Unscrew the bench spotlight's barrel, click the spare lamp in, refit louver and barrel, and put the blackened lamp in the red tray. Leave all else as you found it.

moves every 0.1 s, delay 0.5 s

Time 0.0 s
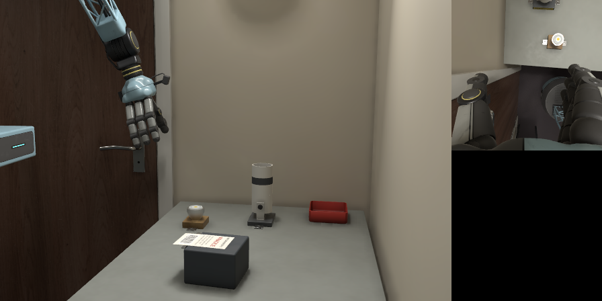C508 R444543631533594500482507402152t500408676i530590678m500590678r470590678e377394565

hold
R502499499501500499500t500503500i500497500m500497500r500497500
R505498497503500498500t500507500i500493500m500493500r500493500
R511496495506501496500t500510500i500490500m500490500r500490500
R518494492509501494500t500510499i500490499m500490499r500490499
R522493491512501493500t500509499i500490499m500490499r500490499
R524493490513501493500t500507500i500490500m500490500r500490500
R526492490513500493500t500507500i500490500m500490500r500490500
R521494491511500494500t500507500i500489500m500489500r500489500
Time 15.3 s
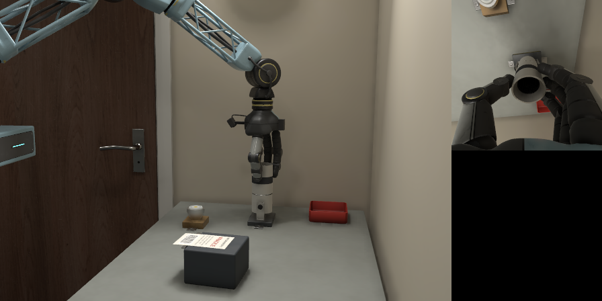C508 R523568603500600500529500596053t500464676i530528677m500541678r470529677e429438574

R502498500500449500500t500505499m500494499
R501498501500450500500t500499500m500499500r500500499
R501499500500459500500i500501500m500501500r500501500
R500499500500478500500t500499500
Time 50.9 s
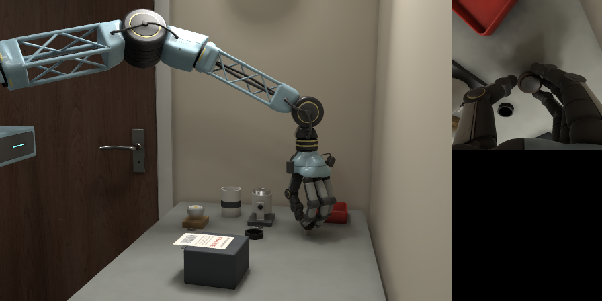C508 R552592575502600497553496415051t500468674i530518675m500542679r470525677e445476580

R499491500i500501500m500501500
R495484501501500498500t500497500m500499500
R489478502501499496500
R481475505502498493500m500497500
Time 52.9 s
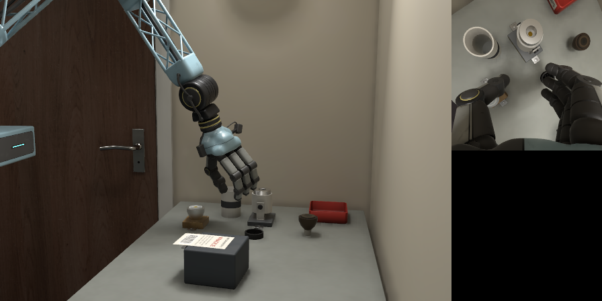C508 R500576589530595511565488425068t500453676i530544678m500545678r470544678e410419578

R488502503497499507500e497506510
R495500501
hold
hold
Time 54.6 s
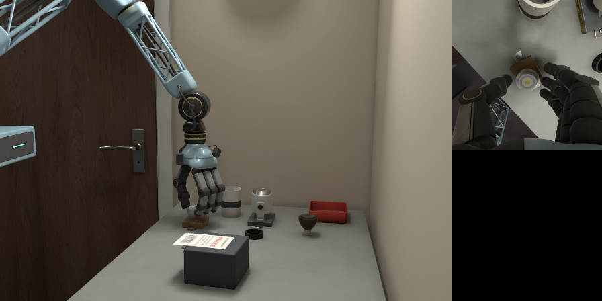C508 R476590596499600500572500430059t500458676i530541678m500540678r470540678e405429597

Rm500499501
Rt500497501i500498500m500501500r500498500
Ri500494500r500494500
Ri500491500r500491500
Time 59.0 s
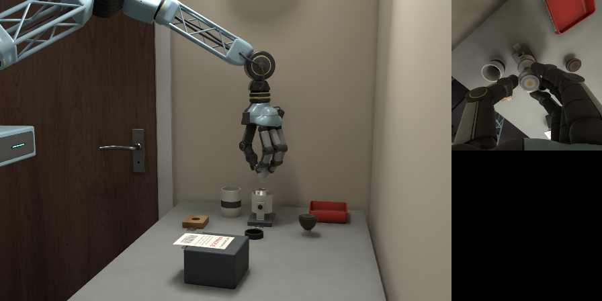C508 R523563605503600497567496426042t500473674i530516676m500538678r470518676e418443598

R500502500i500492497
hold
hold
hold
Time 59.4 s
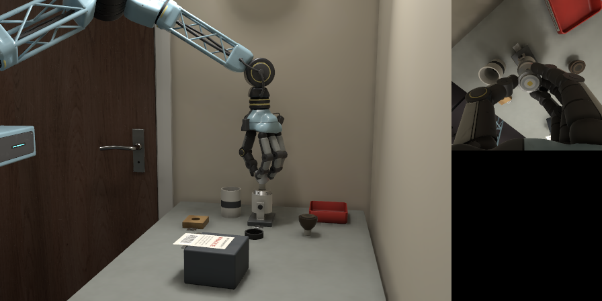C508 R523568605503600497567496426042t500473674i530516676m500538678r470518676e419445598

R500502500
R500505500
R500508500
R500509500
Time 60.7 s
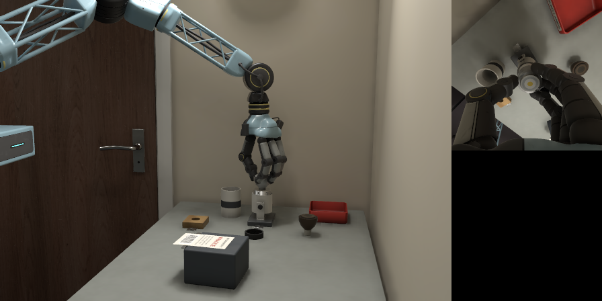C508 R523570605503600497567495426042t500473674i530516676m500539678r470518676e420447598

hold
R501498500t500518493i500492497m500487498r500492497
R501499500t500501500i500499500m500499500r500499500
R501500500t500499500i500501500m500501500r500501500
hold
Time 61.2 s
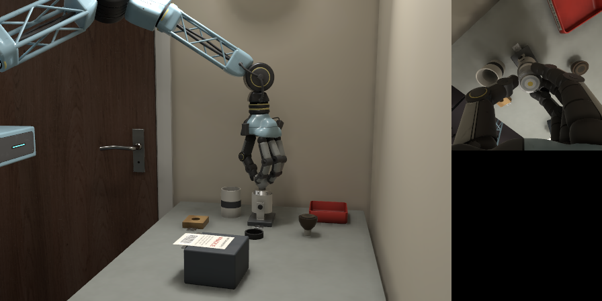C508 R523570605503600496567496426042t500473674i530516676m500539678r470518676e419446598

Rt500500499i500501500m500501500r500501500
Ri500502500r500502500
Rt500496500i500506500m500505500r500507500
Rt500497500m500503500r500506500
Rt500492501i500513501m500506500r500513501
Rt500489501i500519501m500507500r500520501
Rt500490502i500518502m500507500r500520501
Ri500511501m500504500r500510501
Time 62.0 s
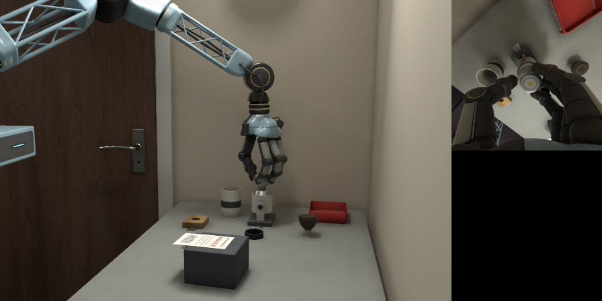C508 R523570605503600497567496426048t500470674i530518676m500541678r470520676e420446598

Rt500496501m500501500r500501501
R500497499t500496500i500503500m500501500r500500501
R500492499i500503500
R499487495500501500500m500499500r500501500
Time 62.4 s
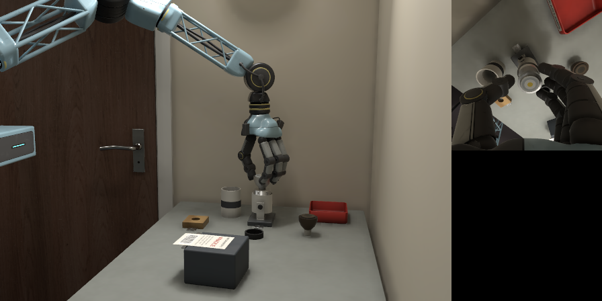C508 R523570605503600497567496426063t500462675i530534677m500548678r470537677e420446598

R497484489m500498500
R495487479500502500500m500497500
R494493469501503501500m500497500e498487490
R493506461501504501500m500497500
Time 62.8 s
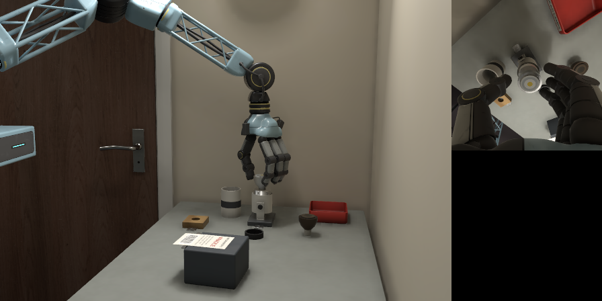C508 R523570605503600497567496426071t500456676i530542678m500551678r470543679e420446598

R493520459501505501500m500497500
R493531460501505501500m500497500
R493539463500505501500m500497500
R493540467500505500500
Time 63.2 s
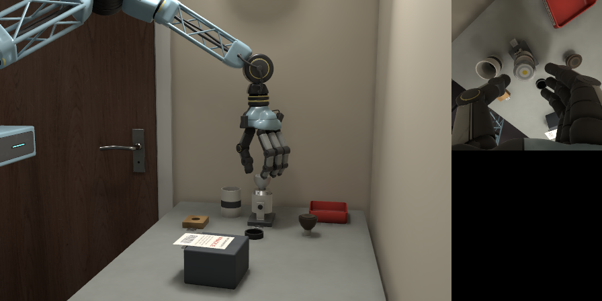C508 R522564599503600497565496425071t500455676i530543678m500549678r470544679e418441596

R494537471500505500500
R495528477m500499500e512512494
R497520484500502500500e508509497
R498511492e505505498
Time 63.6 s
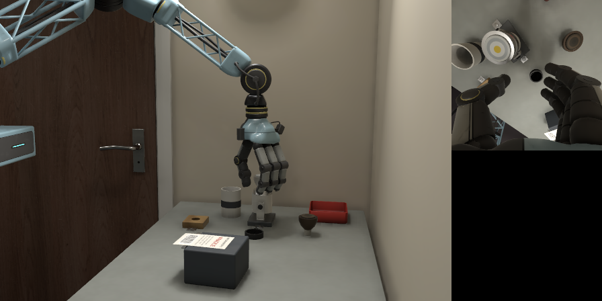C508 R519573583501600499560498420068t500455676i530543678m500546678r470544679e421439590

R499504496500501500500e502502499
Re500501500
hold
hold
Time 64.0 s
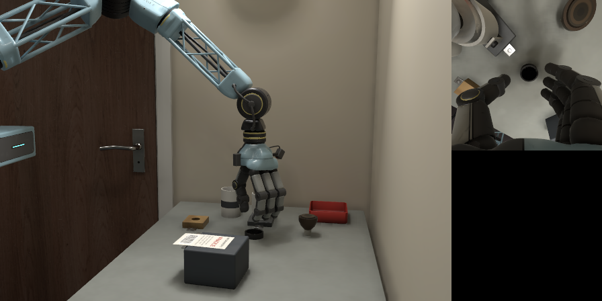C508 R516588571501600499555499417066t500455676i530543678m500544678r470544679e427445587

hold
R500507500t500502500i500498500m500498500r500498499
R500514500i500499500m500499500r500499499
R500521499t500506500i500497500m500497500r500497500
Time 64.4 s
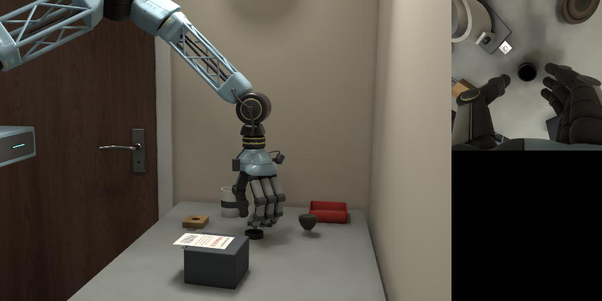C508 R516589570500600499555499416066t500455676i530543678m500544678r470544679e428446586

R501522499t500501500i500500501m500499500r500500501
R500518499t500505500i500497500m500497500r500497500
R500511500t500501500i500498500m500498500r500498500
R499506500t500505500i500495500m500495500r500495500
Rt500505500i500495500m500495500r500495500
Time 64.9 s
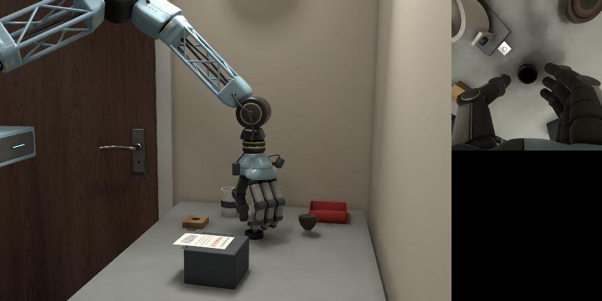C508 R516593570500600499555499416064t500456676i530542678m500543678r470542678e429448586

R500504499i500495500m500495500r500495500
Rt500505500i500495500m500495500r500495500
Ri500495500m500495500r500495500
Rt500502500i500499500m500499500r500499500
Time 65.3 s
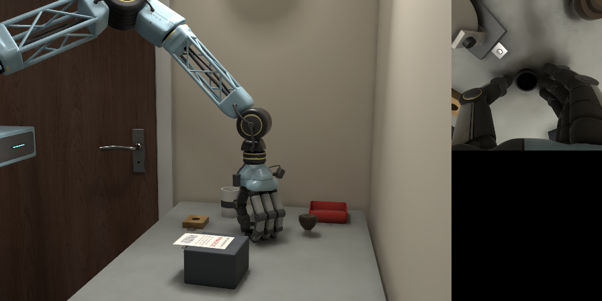C508 R516599570500600499555499416058t500459676i530540678m500541678r470540678e432452586

Rt500508498i500497499m500497499r500496499
Rt500513497i500495498m500494498r500494498
Rt500514497i500494499m500493499r500493499
R499502499i500495499m500492499r500495499
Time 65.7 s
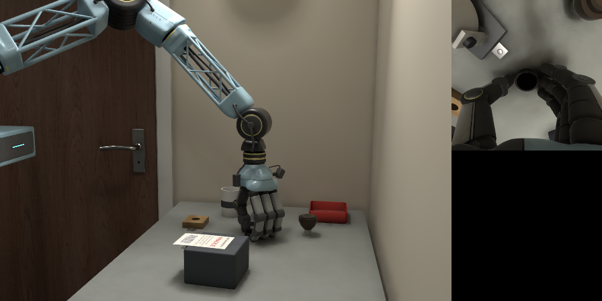C508 R516599570500600499555499416050t500462676i530534678m500535678r470536678e432452586

R499498499t500511498i500496500m500490499r500496500
R500492501t500511498i500497500m500488498r500497500
R501483504500499500500i500497500m500486497r500497500
R502472510500498500500
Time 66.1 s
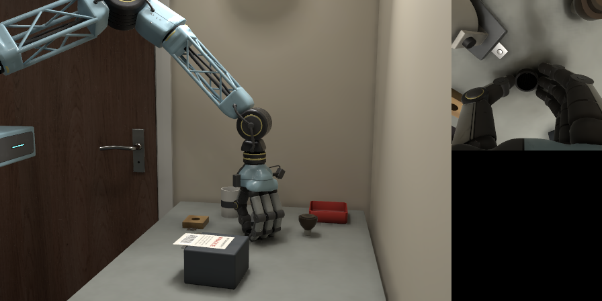C508 R516599570500600499555499416045t500466675i530530677m500534677r470531677e432452586

R503464516500498500500t500510498i500498500m500484497r500498500e486483507
R504459521500497500500e484483509
R505456524500496500500e483483508
R505455527500496500500
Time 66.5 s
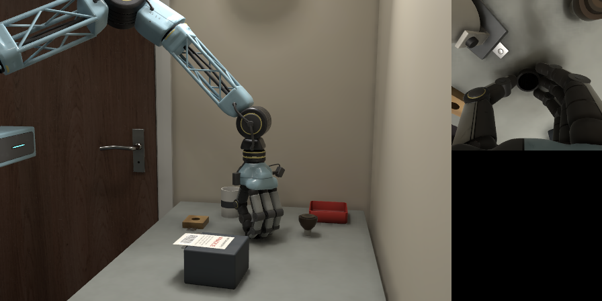C508 R516597570500600499555499416044t500469675i530525677m500536679r470526677e431451586

R506455528500496500500t500511497i500499499m500483496r500498499
R506458530500496501500
R507465533500496501500
R507476535500496500500
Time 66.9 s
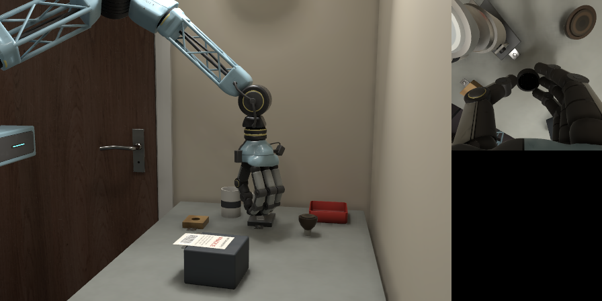C508 R518582578501600499558499419044t500469675i530523677m500536679r470524677e426444588

R507487534500496500500
R505496528
R504501520500498500500
R502503512m500482496r500499500
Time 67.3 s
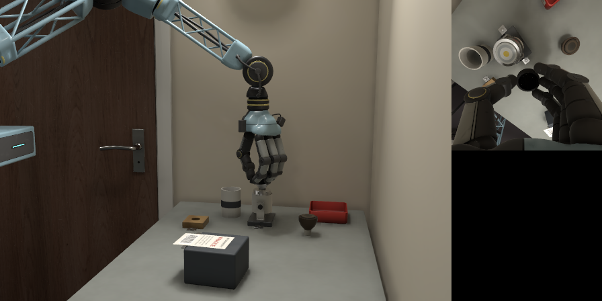C508 R520564589501600499563499422044t500469675i530522676m500536679r470523676e420438591

hold
R500501500501500500500
R500500499
hold
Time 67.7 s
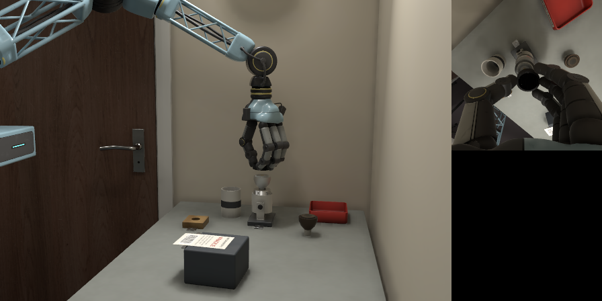C508 R523560602501600499566498425044t500469675i530522676m500536679r470523676e418440594

R500502500e499503503
R500506499
R501509499
R501510499
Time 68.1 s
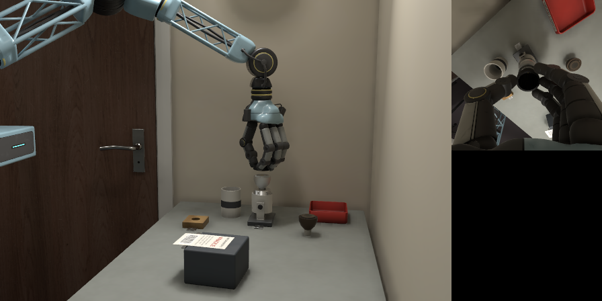C508 R523560604501600499567499426044t500469675i530522676m500536679r470523676e419441595

R500509500
R500507500
R500504500
R500502499
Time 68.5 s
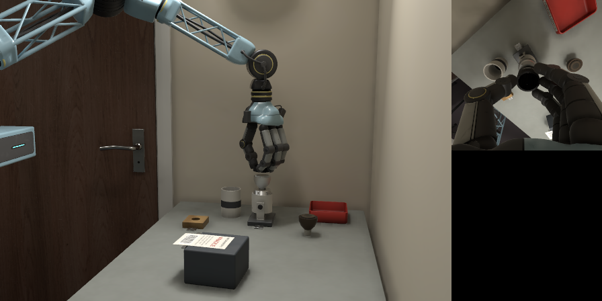C508 R523562604501600499567499426044t500469675i530522676m500536679r470523676e419442596

hold
hold
R500500500t500509498m500485497
Rt500503499m500494499r500500501
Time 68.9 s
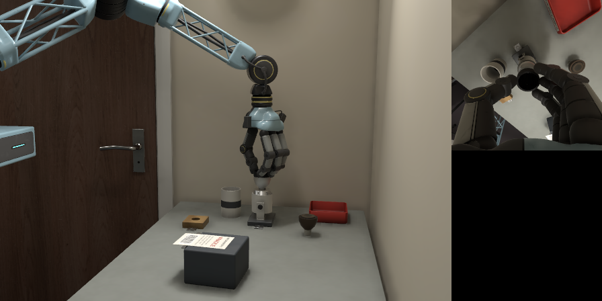C508 R524565604501600499567499426044t500469675i530522676m500536679r470523676e420444596

Rt500499500m500501500r500501500
Ri500501500
Rt500499500i500502500m500501500r500501500
Ri500502500r500502500
Rt500497500i500503500m500502500r500503500
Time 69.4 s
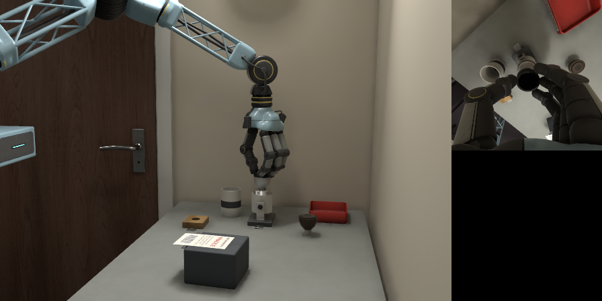C508 R524565604501600499567499426044t500469675i530522676m500536679r470523676e420444596

Rt500497500i500503500m500503500r500503500
Rt500493500i500510501m500506500r500510501
Rt500492500i500514501m500507499r500513501
Ri500513502m500504499r500512501
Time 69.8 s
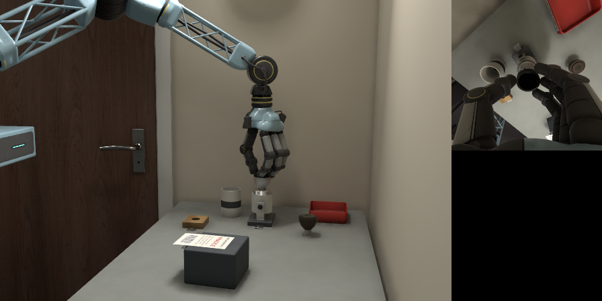C508 R524565604501600499567499426048t500467675i530523676m500538679r470524676e420444596

Rm500500499
Ri500504501m500498500
R500497500t500496500i500505500m500501500r500504500
R499493500500499500500t500493500i500507500m500505500r500507500
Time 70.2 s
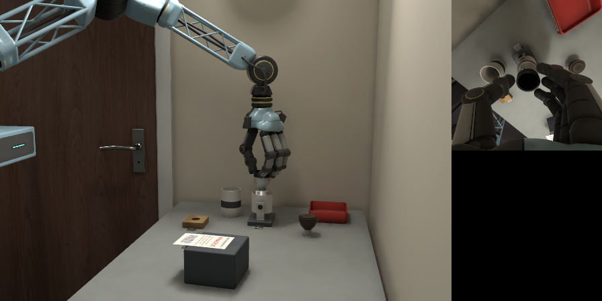C508 R524566604501600499567499426056t500463676i530529676m500542679r470531677e420444596

R497488501500495500500t500492500i500508500r500508500
R495486502500488500500m500503500
R491486505500479500500
R487489508500470500500i500501500
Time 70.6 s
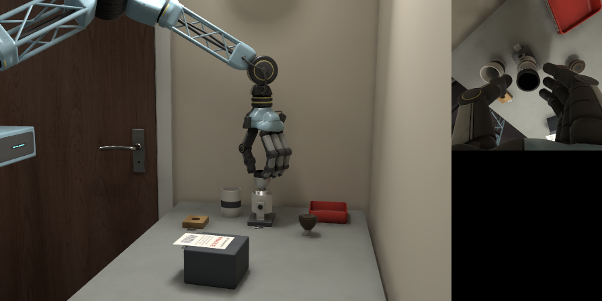C508 R524565604501600499567499426063t500458675i530540678m500544678r470540678e420444596

R484492511499463501500
R482495511499459501500e492485494
R481498512500456501500e493485493
R480501512500455500500
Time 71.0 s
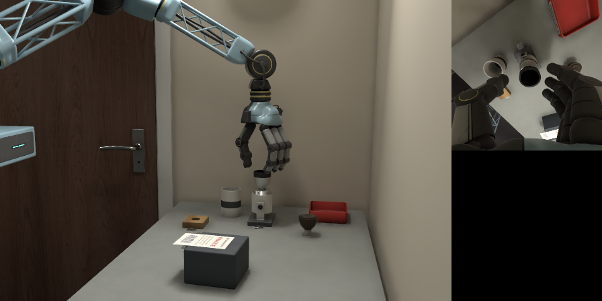C508 R522560605501600499578499438074t500450675i530548678m500548678r470548678e418440594

R482503511500455500500
R484507509500455500500
R486511508500456501500
R487515508500456501500
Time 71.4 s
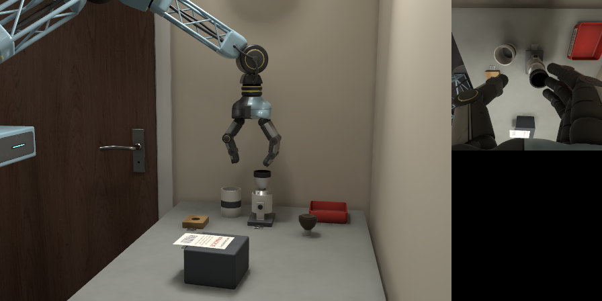C508 R516558609500600499598499482075t500450675i530548678m500548678r470548678e416435592

R488517508500455500500
R489518507500455500500e507502492
R489516506500458500500
R490515505500464500500
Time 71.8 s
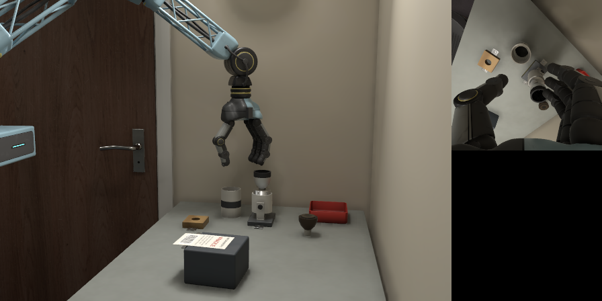C508 R508560614501600500589499546075t500450675i530548678m500548678r470548678e414429587

R493511505500472500500
R495508503500480500500
R497505502500488500500
hold
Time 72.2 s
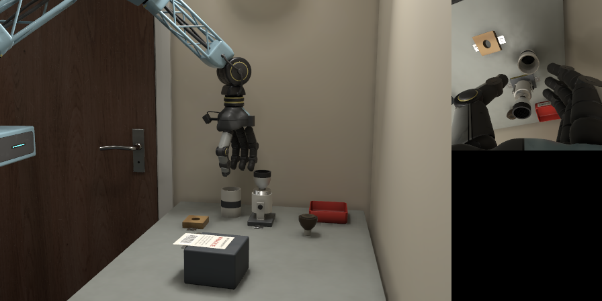C508 R503567617500600500543500590075t500450675i530548678m500548678r470548678e417429583

hold
hold
R500505499t500500501
R501511499
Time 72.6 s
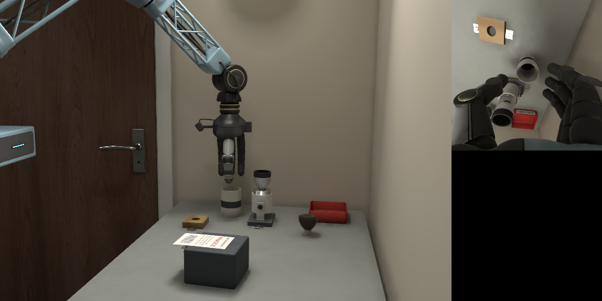C508 R501572619500600500506500600075t500450675i530548678m500548678r470548678e420430580

R501520499t500501500
R501526499r500500501
R500529499
R501527500
R500520500r500499500
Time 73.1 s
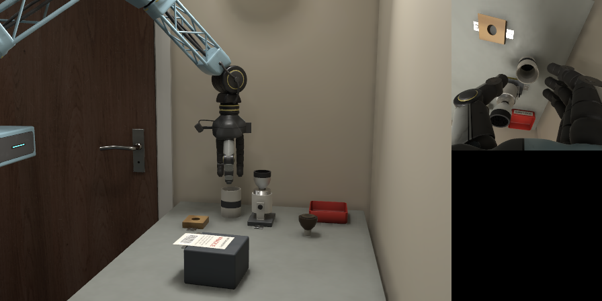C508 R501573619500600500505500600075t500450676i530548678m500548678r470548678e420430580

R500514500t500502500i500498500m500498500r500498500
R500507500t500505500i500495500m500495500r500495500
R500504500t500509500i500491500m500491500r500492500
Rt500511500i500489500m500489500r500490500
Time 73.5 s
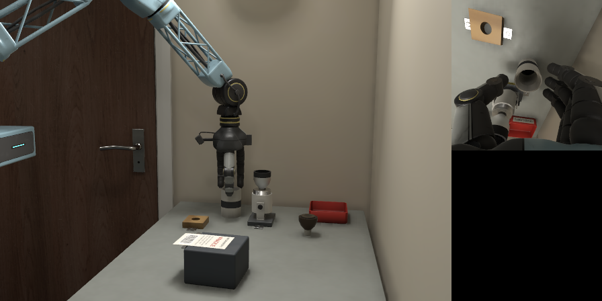C508 R501583619500600500505500600074t500451676i530548678m500548678r470548678e424436581

Rt500511500i500489500m500489500r500489500
Rt500508498i500497499m500497499r500496499
Rt500520494i500493498m500491498r500492498
Rt500534487i500486496m500482495r500486495
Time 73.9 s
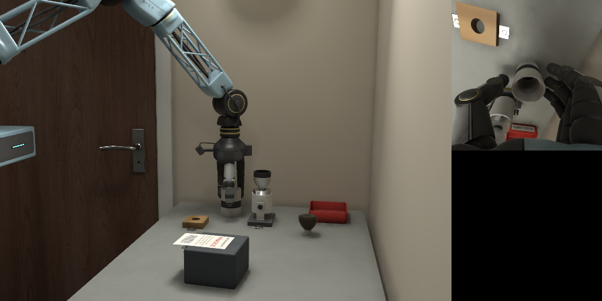C508 R501589619500600500505500600071t500452676i530546678m500546678r470546678e426440582

Rt500534486i500485496m500476494r500484495
R500499499t500535486i500484496m500465491r500481495
R500494499500499500500i500487497m500463491r500480495
R501488499500497500500
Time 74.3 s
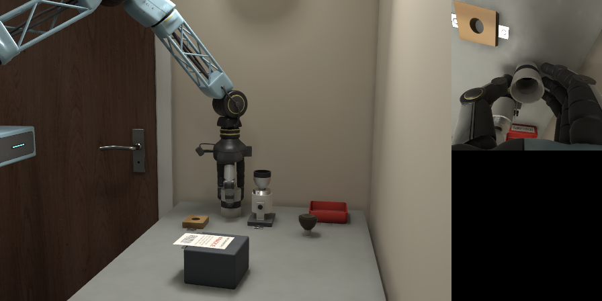C508 R501590619500600500505500600055t500461676i530535678m500539678r470535678e426440582

R503478498500492500500i500490498e495489494
R506469496500487500500e495485489
R509459494500479500500e496481482
R511454492500473500500e497480476
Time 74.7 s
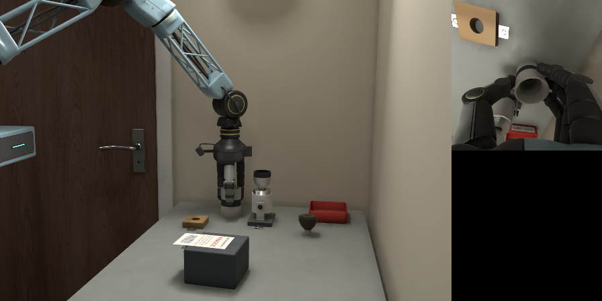C508 R501590619500600500505500600052t500469673i530526675m500544678r470531676e426440582

R514450490500469500500e498480474
R515450490500468500500e499483474
R517452489500467500500e501487474
R520456487500467500500e503492475
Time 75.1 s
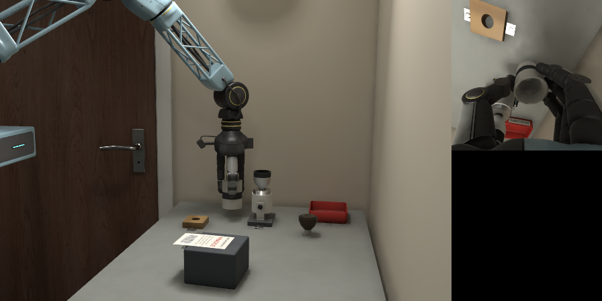C508 R502582618500600500495500600051t500468674i530525676m500543678r470530677e425435579

R524465484500467500500
R527475482500467500500
R528489482500470500500
R525499484500475500500
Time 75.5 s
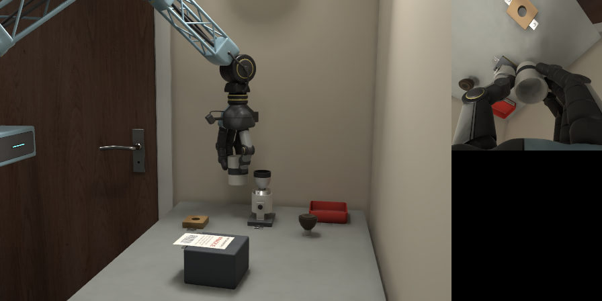C508 R508562615500600500454500589051t500468674i530525676m500542678r470530677e423427569

R517506489500483500500
R510506493500489500500
R503504498500494500500
hold
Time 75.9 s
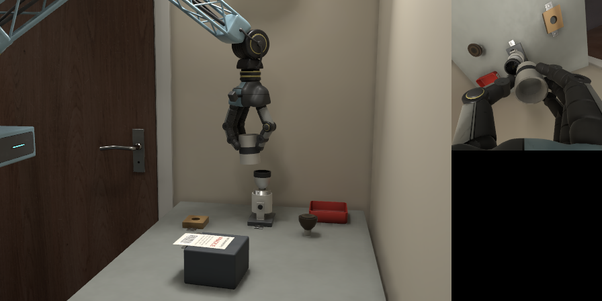C508 R517547609500600500418500557051t500468674i530525676m500542678r470530677e426426559

R500500499500500499500
R500499499
hold
hold
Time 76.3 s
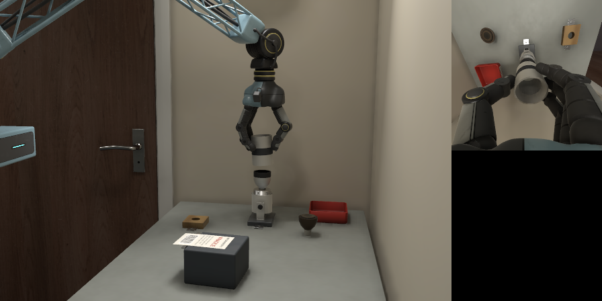C508 R525548603499600500405499531051t500468674i530525676m500542678r470530677e432431554

R498502499
R497505498t500534487i500490497m500464490
R497509498
R498513498
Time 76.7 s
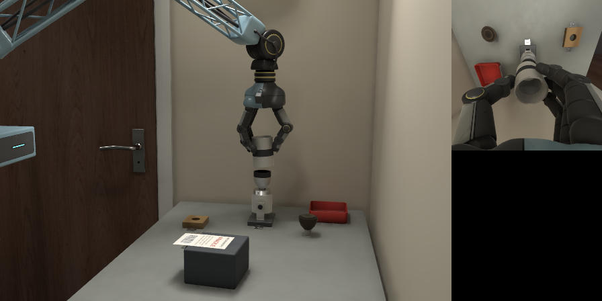C508 R525549603500600500405500530051t500468674i530525676m500542678r470530677e432431554

R499518499
R500521499
R501523499
R501525499
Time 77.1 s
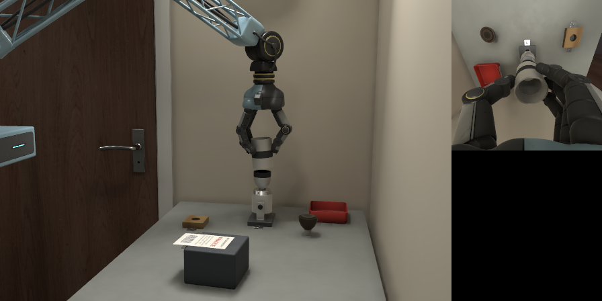C508 R524550603500600500405500531051t500468674i530525676m500542678r470530677e432431554

R501521500
R500516500
R500510500
R500507499
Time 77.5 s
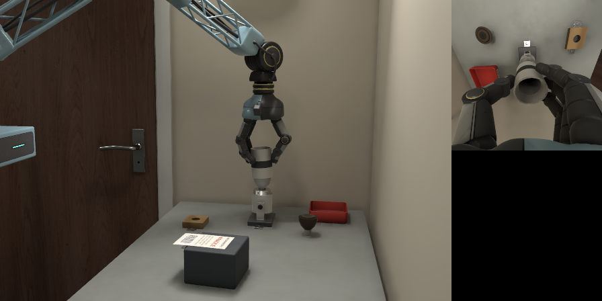C508 R524558602500600500405500531051t500467674i530524676m500542678r470529677e434433554

R500503499
hold
Rm500466490r500484495
Ri500493497m500467491r500485495
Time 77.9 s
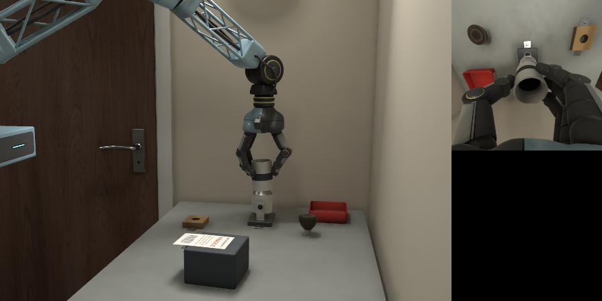C508 R524567603500600500405500531051t500467674i530524676m500542678r470529677e437438555

R499501498499503499500t500535487i500494498
R499501498499520499500e494496512
R498501497499539500500
R497501497500549500500
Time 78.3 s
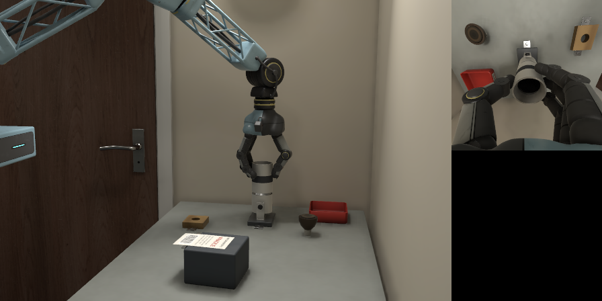C508 R525567603499600501405499531052t500466675i530523675m500541678r470528677e437439554

R497501497500550500500t500533487m500468491r500486496
R497501497499550500500
R497501498499551500500t500532488i500494498m500468492e489497524
R497501498499551500500
R496501498499551500500
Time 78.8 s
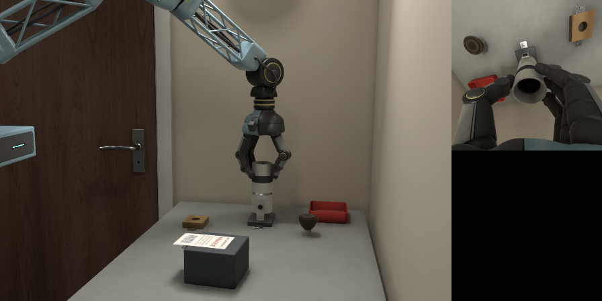C508 R524567603499600500416499555052t500466675i530523675m500541678r470528676e436438558

R496501498499551500500
R497501499499551501500
R497502499499550501500
R497502499499550501500t500516495i500497499m500483497r500493498e491505524
